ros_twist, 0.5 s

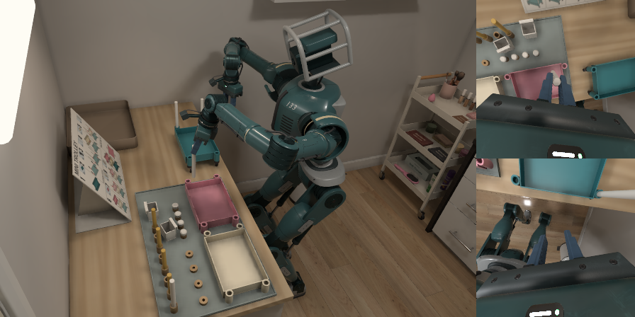R 302 -197 223, 1 0 -100, 48 -88 0, 34. L 491 122 245, 33 -10 -94, -27 -96 1, 13. Base. Camera 618 1195 1049, -21 -76 -61, -98 21 7

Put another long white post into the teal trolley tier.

right_twist: {linear: {x: 0.000, y: 0.000, z: 0.000}, angular: {x: 0.00, y: 0.00, z: 0.00}}
right_gripper: {position: 0.034}
left_twist: {linear: {x: -0.023, y: -0.229, z: 0.007}, angular: {x: -0.01, y: 0.00, z: -0.41}}
left_gripper: {position: 0.000}
cmd_vel: {linear: {x: 0.000, y: 0.000}, angular: {z: 0.000}}
